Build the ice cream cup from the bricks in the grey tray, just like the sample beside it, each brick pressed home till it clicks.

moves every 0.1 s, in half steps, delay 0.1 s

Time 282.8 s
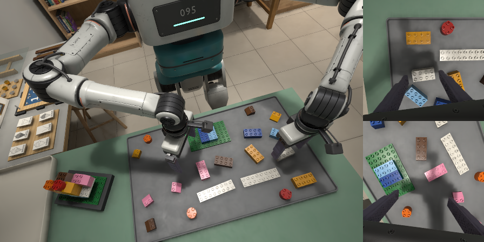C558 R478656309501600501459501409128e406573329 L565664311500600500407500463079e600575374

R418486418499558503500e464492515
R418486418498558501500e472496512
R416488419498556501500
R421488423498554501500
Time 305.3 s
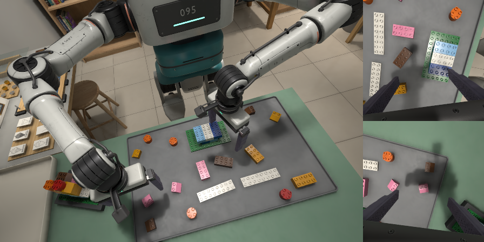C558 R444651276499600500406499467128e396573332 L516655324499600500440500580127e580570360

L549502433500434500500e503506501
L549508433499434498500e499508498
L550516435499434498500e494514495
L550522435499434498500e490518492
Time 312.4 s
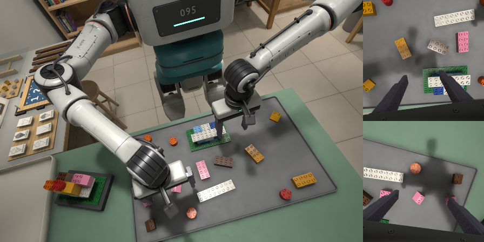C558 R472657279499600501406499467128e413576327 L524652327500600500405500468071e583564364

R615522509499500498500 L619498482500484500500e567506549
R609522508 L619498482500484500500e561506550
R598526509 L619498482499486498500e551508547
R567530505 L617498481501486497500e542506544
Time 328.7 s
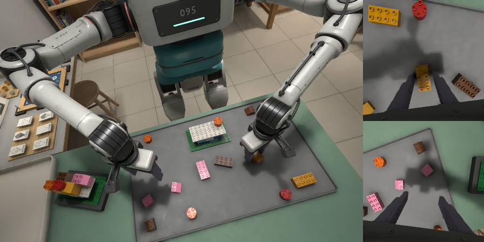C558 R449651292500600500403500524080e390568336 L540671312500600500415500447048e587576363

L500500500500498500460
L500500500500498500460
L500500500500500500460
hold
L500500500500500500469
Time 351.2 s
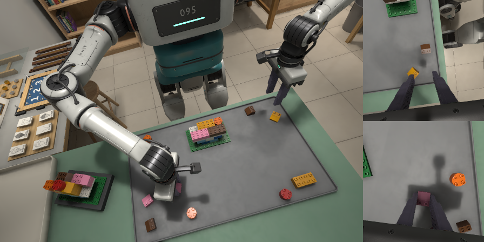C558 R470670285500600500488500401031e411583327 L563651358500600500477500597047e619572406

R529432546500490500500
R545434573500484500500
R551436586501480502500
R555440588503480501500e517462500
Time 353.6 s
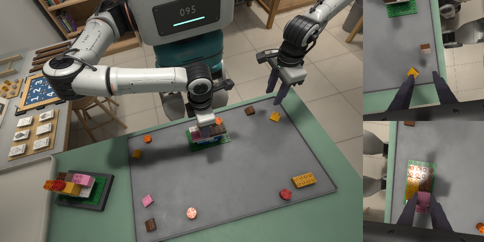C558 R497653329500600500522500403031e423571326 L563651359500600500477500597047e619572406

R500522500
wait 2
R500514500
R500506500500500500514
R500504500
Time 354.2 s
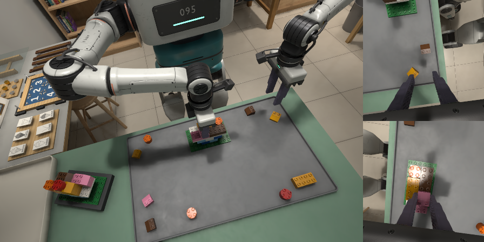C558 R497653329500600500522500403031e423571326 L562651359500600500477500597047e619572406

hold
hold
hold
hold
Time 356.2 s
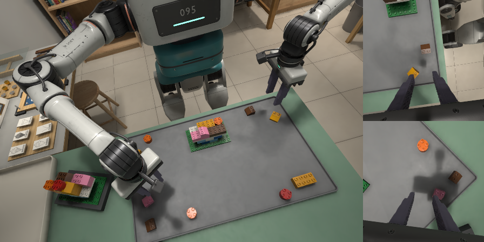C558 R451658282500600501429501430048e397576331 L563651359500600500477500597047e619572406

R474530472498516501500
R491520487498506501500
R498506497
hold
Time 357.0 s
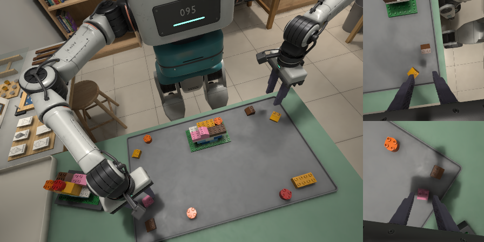C558 R444665274500600500419500441048e398580331 L563651359500600500477500597047e619572406

R503530501e506504498
R502516499e503508498
R500506500
hold
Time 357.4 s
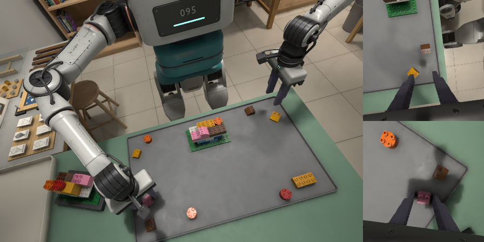C558 R445671275500600500420500439048e399582331 L563651359500600500477500597047e619572406

hold
R500500500500500500460
R500500500500500500460
R500500500500500500460
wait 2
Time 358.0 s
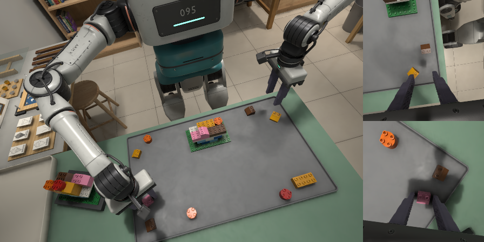C558 R444671275500600500420500439039e399582331 L563651359500600500477500597047e619572406

R500500500500500500469
R501494502
R507472510500494500500
R519448521500486500500
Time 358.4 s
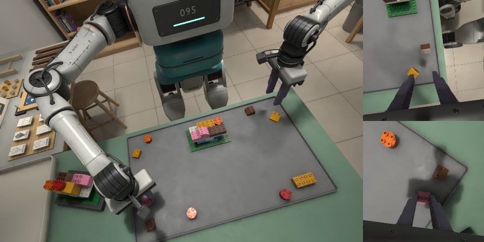C558 R445670275500600500421500439031e399582331 L563651358500600500477500597047e619572406

R543444548500470500500
R563452575503454501500
R574456588503444501500
R577456588502444499500
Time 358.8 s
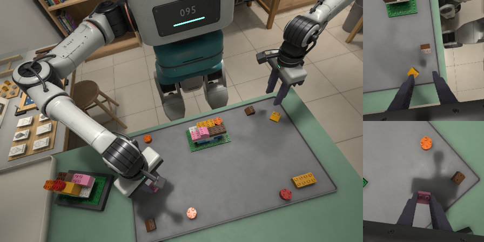C558 R455658287500600500440500420031e396576332 L563651359500600500477500597047e619572406

R578458590502444499500e523470494
R576458591503444501500
R575458589503444501500
R574460588502444499500
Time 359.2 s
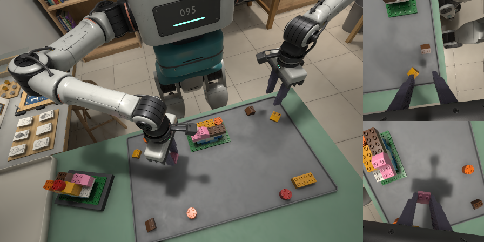C558 R472649307500600500479500402031e401570331 L563651359500600500477500597047e619572406

R573470586502446499500
R567482578500452500500
R546502553500466500500
R526518531502482499500
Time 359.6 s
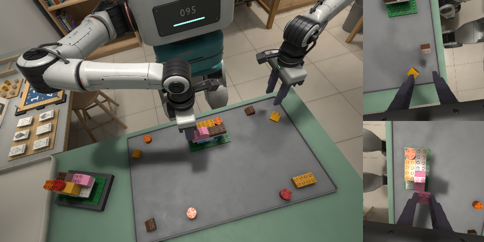C558 R486643325499600499517499401031e411566329 L563651359500600500477500597047e619572406

R511518512502492499500
hold
R500502500
hold
hold
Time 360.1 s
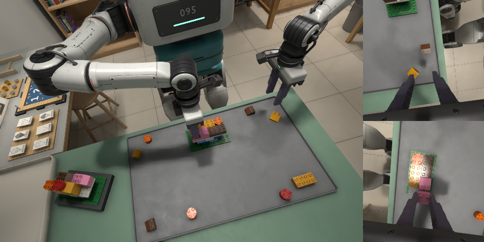C558 R489646327500600500522500403031e414568328 L563651359500600500477500597047e619572406

hold
R500510500
R502520499
R503522501
R503518501
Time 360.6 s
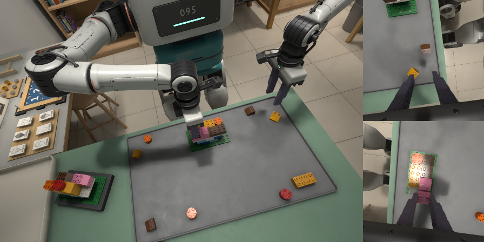C558 R489648327500600500522500403031e415569327 L563651359500600500477500597047e619572406

R503514501
R503510501
R500508500
R500508500
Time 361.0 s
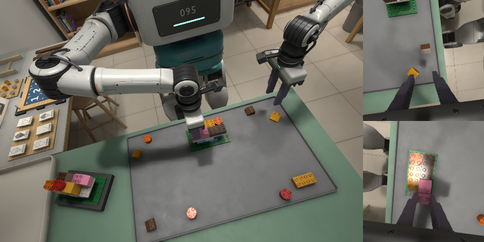C558 R489652327500600500522500402031e415570327 L563651359500600500477500597047e619572406

R500512500
R500516500
R500520500e502504499
R500522500e502504499
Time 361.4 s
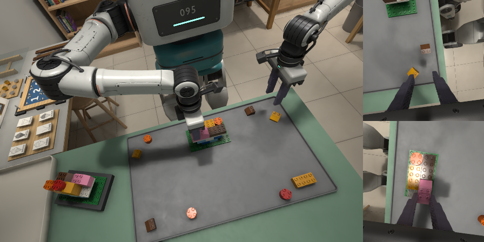C558 R489653327500600500522500403031e416571327 L563651359500600500477500597047e619572406

R500522500
hold
hold
R500512500
R500504500500500500514
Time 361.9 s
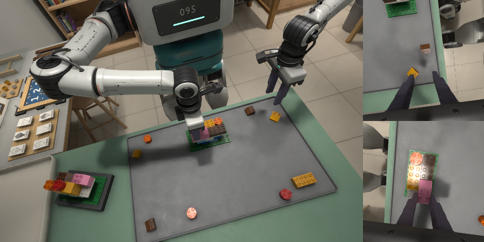C558 R489653327500600500522500402031e416571327 L562651359500600500477500597047e619572406

R500502500
hold
hold
R500494500500500500503 L496502501
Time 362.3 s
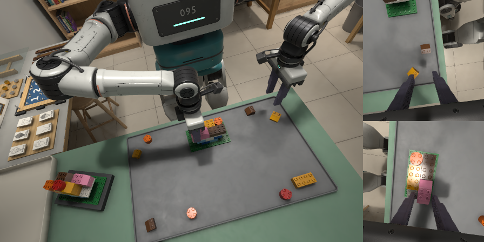C558 R489654327500600500522500402045e416571327 L563651359500600500477500597047e619572406

R498468497500504500500 L476512500
R494444492500510500500 L451524499500502500500
R482452481500532500500 L432534503e470496431
R470474467502556499500 L426540502
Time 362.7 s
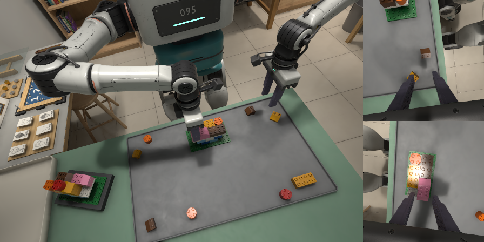C558 R489647326500600500519500402048e414568328 L557654358500600500478500598047e617572401

R464490462503566501500 L443540502
R465496459501568502500e474492508 L468534500
R466500460498568501500e477490509 L488520501
R465500459498566501500
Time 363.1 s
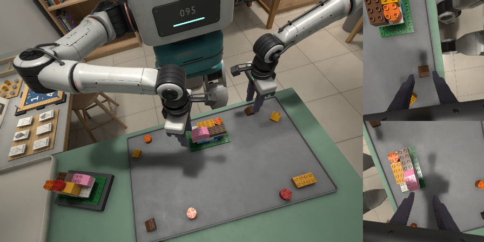C558 R482643319500600501473501404048e408566329 L545662359500600500478500598047e611574388

R463502460500566500500
R463504460500568500500 L500500500
R464506462500568500500
R466506460498566501500
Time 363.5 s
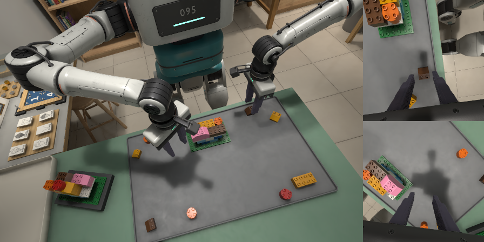C558 R474644310500600501429501430048e402566331 L545663359500600500478500598047e611574388

R465508459498566501500
R463510460500566500500e487498506
R463510460500568500500
R466508460498568501500
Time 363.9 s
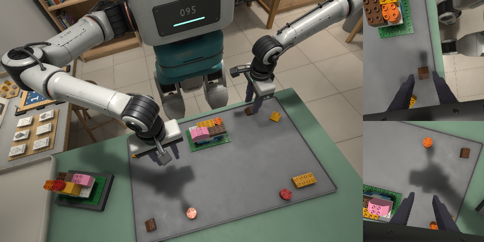C558 R466646301500600501404500473048e399566332 L545663359500600500478500598047e611574388

R466510460500566500500
R464510462500566500500
R464508462500568500500
R466508460498568501500
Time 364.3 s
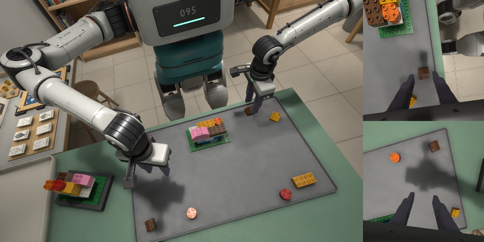C558 R458648292500600501403500524048e397567333 L545663359500600500478500598047e611574388

R465510459498566501500
R463510460500566500500
R464508462500566500500
R465508463501564502500e506496498
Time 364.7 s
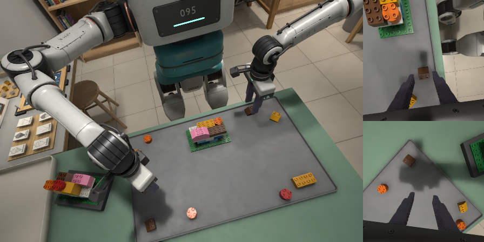C558 R450649283501600500428500569048e396569333 L545663359500600500478500598047e611574388

R471508469499552503500e508498497
R480504475498540501500e503504498
R489502488500522500500e502502499
R497500495
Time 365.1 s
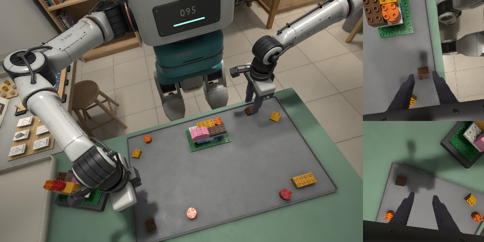C558 R444651276500600501461499592048e397569333 L545663359500600500478500598047e611574388

hold
hold
L500514500500498500500
L498528501
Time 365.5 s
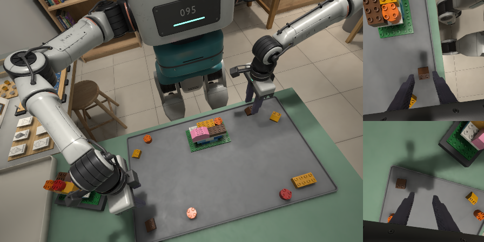C558 R444651276500600501464499593048e397569332 L545663359500600500478500598047e611574388

L500534500
L500530500
L499518498
L500506500
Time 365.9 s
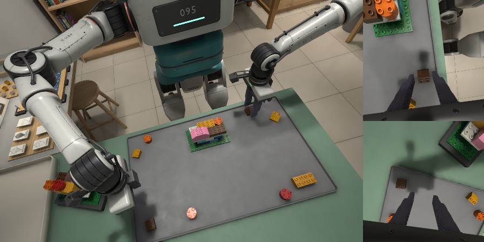C558 R444651276500600501463499593048e397569332 L545669359500600500477500597047e610577386

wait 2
L500500500500500500460
L500500500500500500460
L500500500500500500460
hold
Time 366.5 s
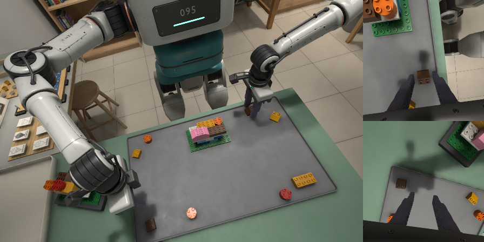C558 R444651276500600501463499593048e397569332 L545670359500600500477500597047e610578386

L500500500500500500469
hold
L499494498
L494470495
L482446488
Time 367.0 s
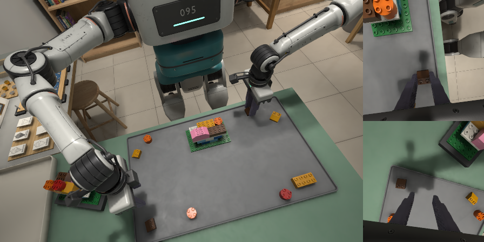C558 R444651276500600501463499593048e397569332 L545669359500600500477500597030e610578386

L459434472
L435430455e449460443
L422432446e434454436
L418436444
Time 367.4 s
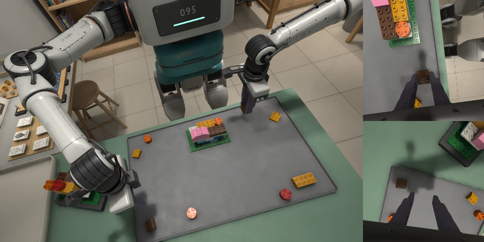C558 R444651276500600501463499593048e397569332 L536656353500600500477500597030e604571379

L415444442
L412456439
L413474440
L421490445e420496457
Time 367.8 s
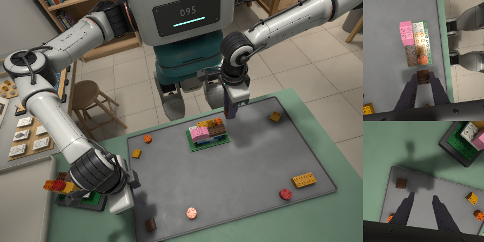C558 R444651276500600501463499593048e397569333 L518644340500600501477499597030e587564366

L445508462498502501500
L471522479
L492518491
L498506497
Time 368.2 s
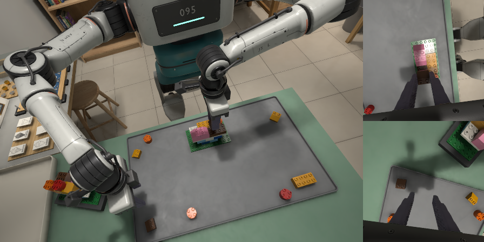C558 R444651276500600501463499593048e397569332 L505645331500600501478499598030e574565359

hold
hold
L501512502
L501520502498498501500
